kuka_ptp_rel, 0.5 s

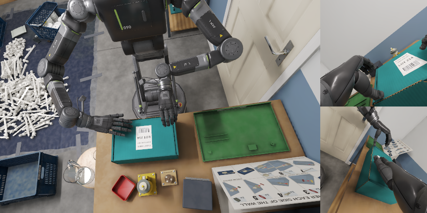R joints 44 47 -48 87 104 -63 -62, 468 -179 931, 4 24 -97, 16 96 24, 22, tips 55 104 74, 27 143 97, 11 138 116, -15 142 101, -39 121 88. L joints 61 35 -92 120 -15 -84 93, 493 76 992, 60 -1 -80, -80 2 -60, 64, tips 15 5 123, 21 -75 126, 4 -75 125, -12 -74 122, -27 -76 110. Torso joints 374. Base. Camera 790 110 1776, -43 -6 -90, 10 99 -11

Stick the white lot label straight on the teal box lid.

R: PTP_REL {A1 -6.59, A2 12.57, A3 9.06, A4 0.62, A5 13.29, A6 -1.62, A7 -7.38}
R: GRIP(28.7)
R: SET_middle({middle_x -9.1, middle_y 17.4, middle_z -13.8})
R: SET_ring({ring_x -1.5, ring_y 1.5, ring_z -1.5})
L: PTP_REL {A1 6.52, A2 14.26, A3 5.05, A4 6.95, A5 16.10, A6 7.84, A7 -5.29}
L: GRIP(43.2)
L: SET_thumb({thumb_x 0.4, thumb_y -27.0, thumb_z 2.4})
